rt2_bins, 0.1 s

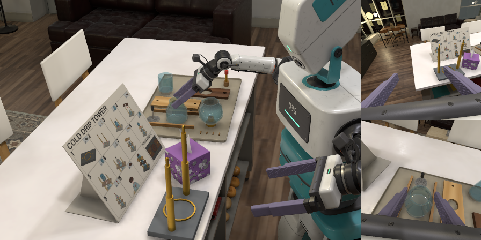R 362 -604 97, 69 -23 -68, -31 -95 0, 75. L 356 318 349, 74 -52 -42, -58 -82 0, 128. Base. Camera 707 1114 1055, -17 -84 -52, -97 23 -4

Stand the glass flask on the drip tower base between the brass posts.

0 128 128 128 128 128 128 116 128 128 128 128 128 128 0 128 128 128
